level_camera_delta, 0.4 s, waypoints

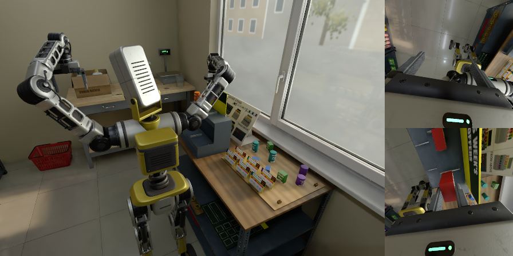R 136 434 1356, 0 100 0, 92 0 38, 29. L -573 291 942, 0 100 0, 91 0 42, 110. Base. Camera 874, 0 48 88, 100 0 0

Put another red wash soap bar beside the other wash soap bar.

R501499499500500500489 L501500499500500500500 B548500500
